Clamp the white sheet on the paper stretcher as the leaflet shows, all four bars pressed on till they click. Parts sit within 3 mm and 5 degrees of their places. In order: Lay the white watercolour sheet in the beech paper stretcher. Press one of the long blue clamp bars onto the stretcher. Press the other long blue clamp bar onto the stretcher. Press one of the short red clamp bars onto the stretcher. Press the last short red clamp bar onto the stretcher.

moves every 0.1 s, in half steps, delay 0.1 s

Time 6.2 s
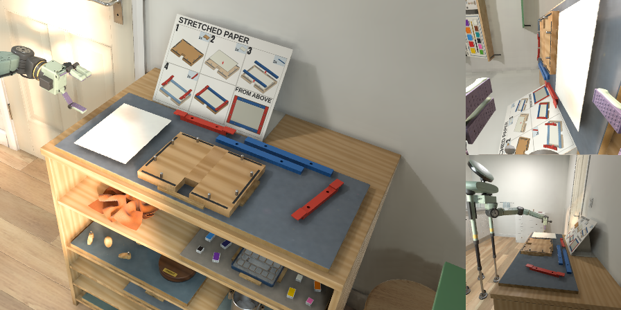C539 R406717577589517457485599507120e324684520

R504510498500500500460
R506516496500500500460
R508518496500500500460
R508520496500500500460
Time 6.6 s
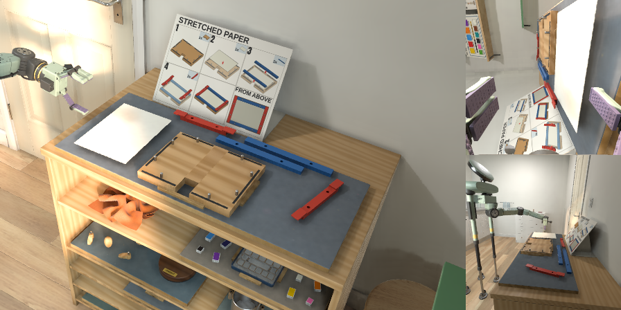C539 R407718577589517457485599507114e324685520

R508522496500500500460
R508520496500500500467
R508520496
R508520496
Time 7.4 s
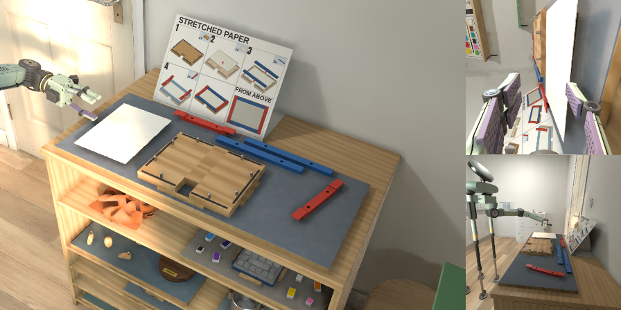C539 R410727575589517457485599507060e326690520

R512516492
R518510490
R522504489
R522500489
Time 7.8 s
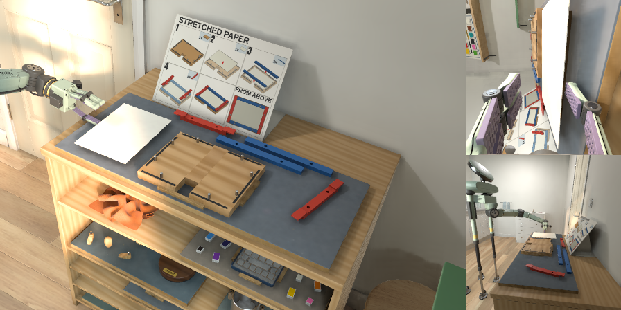C539 R413730573589517457485599507060e326692521

R518500490e502488500
R512500494e500488498
Re502494500
hold
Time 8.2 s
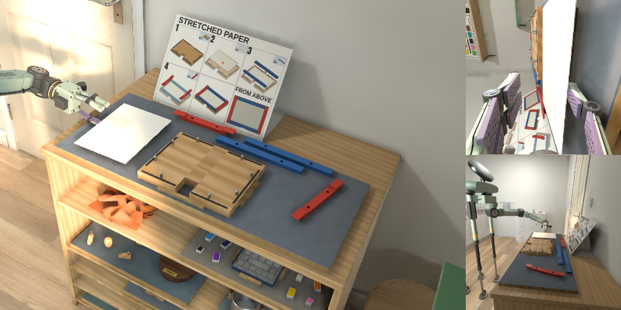C539 R417730572589517457485599508060e326690521

R500500502500500500460
R500500500500500500460
R500500500500500500460
R500500500500500500460
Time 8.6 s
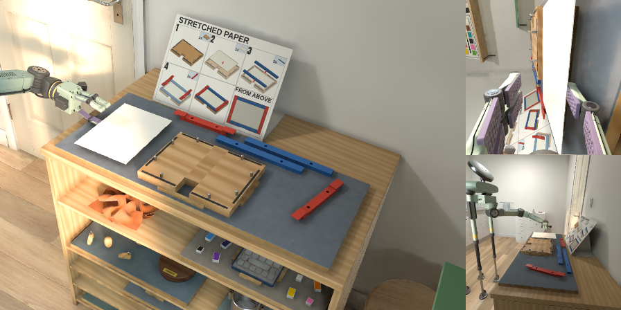C539 R417730572589517457485599507055e327690521

R500500500500500500460
R500500500500500500461
hold
hold
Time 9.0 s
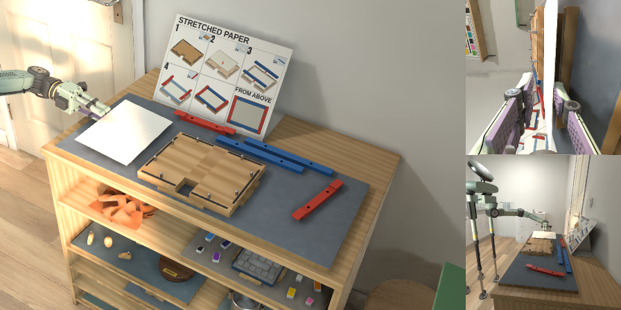C539 R417730572589517457485599507021e326690521

hold
hold
hold
hold
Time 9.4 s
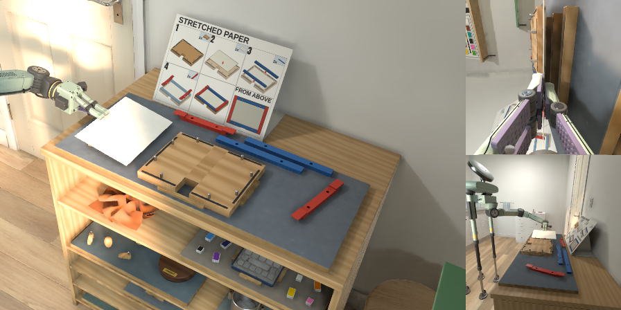C539 R417730572589517457485599508000e326690521

hold
hold
R500484500
R502464498500498500500
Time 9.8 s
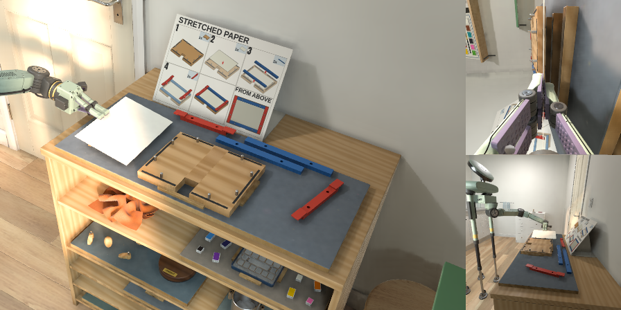C539 R417730572589517457485599508000e326690521

R512440488500492500500
R525430475500484500500
R543450457500474500500
R555482445500466500500e431462458
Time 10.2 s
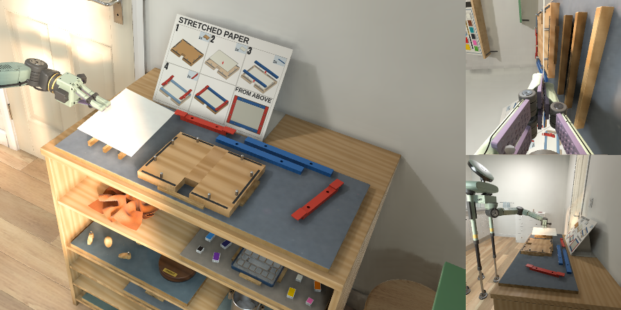C539 R419722570590517461484599507000e320683518

R564498438500460500500
R564502438500460500500
R566500438500458498500
R566502438500458498500
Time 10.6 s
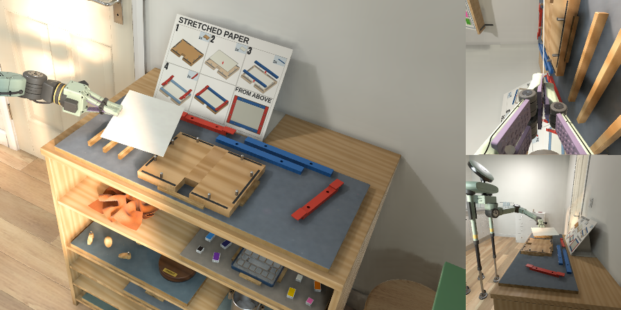C539 R433717557598518487482598502000e307678510

R564500436500460500500
R564500436500460500500
R564500436500460500500
R564502436500460500500
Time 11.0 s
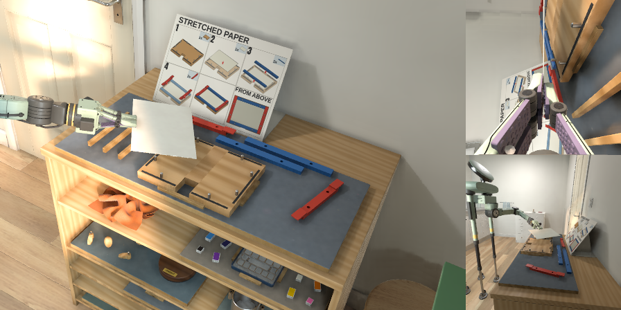C539 R446718545597518516483598497000e303688507

R564500438500460500500
R564500436500460498500
R564500436500460498500
R564500438500458498500
